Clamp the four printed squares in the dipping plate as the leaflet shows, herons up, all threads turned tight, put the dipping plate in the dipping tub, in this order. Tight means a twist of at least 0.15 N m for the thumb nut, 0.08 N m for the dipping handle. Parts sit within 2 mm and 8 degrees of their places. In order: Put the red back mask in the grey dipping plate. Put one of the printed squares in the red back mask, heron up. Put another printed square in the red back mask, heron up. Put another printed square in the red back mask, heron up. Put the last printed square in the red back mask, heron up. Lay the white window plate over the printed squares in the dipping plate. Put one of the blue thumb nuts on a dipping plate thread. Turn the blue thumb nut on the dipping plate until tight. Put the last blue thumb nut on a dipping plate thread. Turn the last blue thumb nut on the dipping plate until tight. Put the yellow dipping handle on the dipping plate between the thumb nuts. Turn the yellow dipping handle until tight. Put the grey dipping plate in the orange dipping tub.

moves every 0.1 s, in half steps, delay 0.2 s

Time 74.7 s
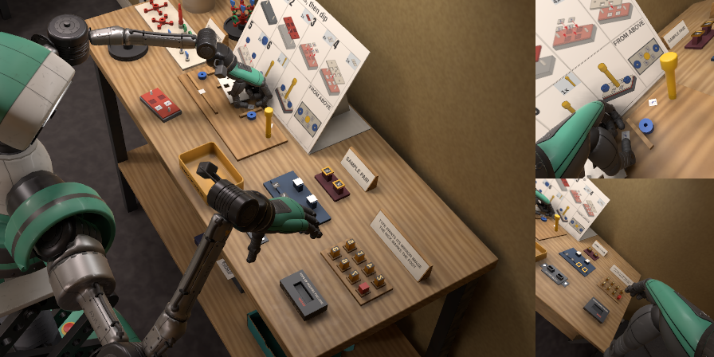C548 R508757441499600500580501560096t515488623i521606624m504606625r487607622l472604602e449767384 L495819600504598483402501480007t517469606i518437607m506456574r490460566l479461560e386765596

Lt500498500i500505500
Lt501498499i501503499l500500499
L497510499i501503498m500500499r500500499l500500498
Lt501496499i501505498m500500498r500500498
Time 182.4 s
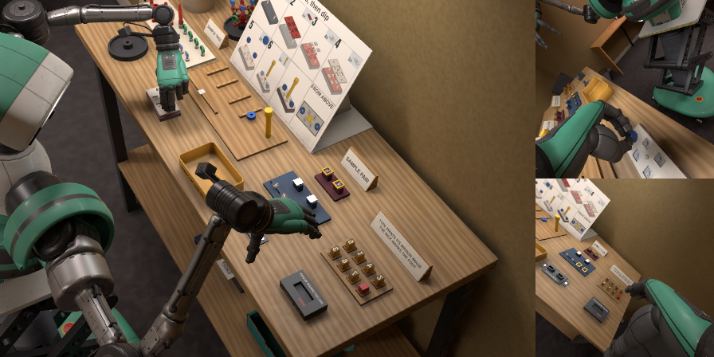C548 R508757441499600500580501560096t515488623i521606624m504606625r487607622l472604602e448767384 L442809593501600501483500599006t515462622i524440625m506441625r491460561l479460555e360761607

Lt500497499i499503499r500499497l500499498
L499532503499504503500t500498500m500503499l500499498
L499532503499538503500t500497500
L498532501499580503500t501493499i499505499m500505498r499499499l500499499
L500532500499574503500t501493498e566508480
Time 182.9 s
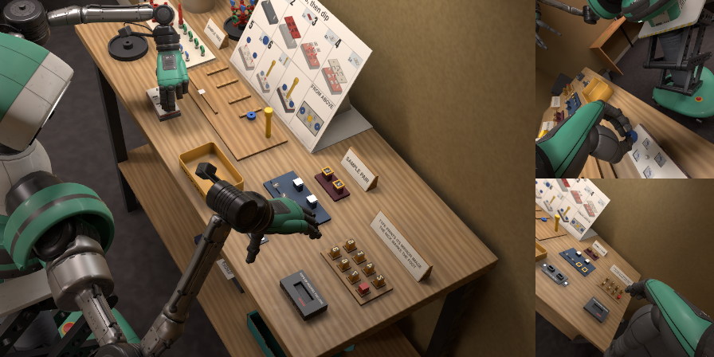C548 R508757441499600500580501560096t515488623i521606624m504606625r487607622l472604602e448767383 L442809593501600500486500599007t516462622i524440625m506442625r490459557l479459552e360761607

L500532500499538503500r500498499
Lt500495499i499504499m500504498
hold
Lt500495499i499503499
